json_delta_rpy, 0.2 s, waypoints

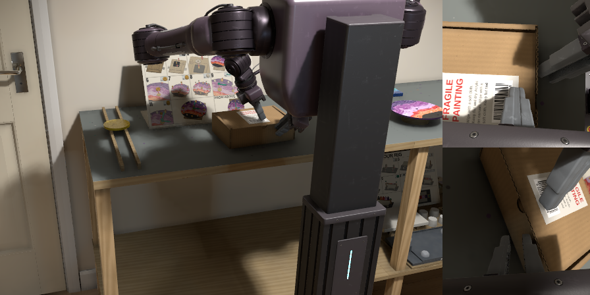R 405 -60 57, 56 35 -75, 83 -23 51, 16. L 457 -16 91, 3 -44 -90, -100 -2 -2, 0. Base. Camera -1040 609 695, 87 -28 -41, -30 -95 2

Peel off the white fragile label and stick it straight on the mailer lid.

{"right": {"position": {"x": -0.3, "y": -25.3, "z": 37.8}, "rotation": {"roll": 0.3, "pitch": 3.7, "yaw": -0.5}, "grip": 0.39}, "left": {"position": {"x": -3.0, "y": 32.2, "z": 36.3}, "rotation": {"roll": 0.7, "pitch": -0.8, "yaw": 3.0}, "grip": 0.32}, "base": {"forward": 0.1, "left": 0.0, "turn_left": 0.0}}
